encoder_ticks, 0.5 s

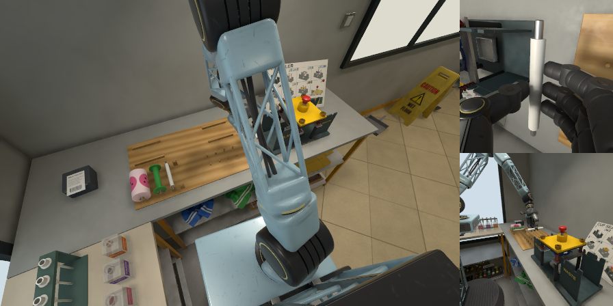R joints -16 30 -19 121 -40 35 -60, 617 -144 191, 4 -52 -86, -6 85 -52, 13, tips 0 -20 175, 30 17 178, 0 17 178, -30 17 178. Torso joints 545. Base. Head -19 53. Camera 10 179 888, 57 -20 -80, -33 -94 0
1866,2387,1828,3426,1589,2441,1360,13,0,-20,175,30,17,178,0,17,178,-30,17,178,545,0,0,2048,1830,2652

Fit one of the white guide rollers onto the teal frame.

1779,2469,1681,3417,1399,2451,1515,1,0,-13,172,30,13,177,0,12,177,-30,14,177,545,0,0,2048,1830,2652
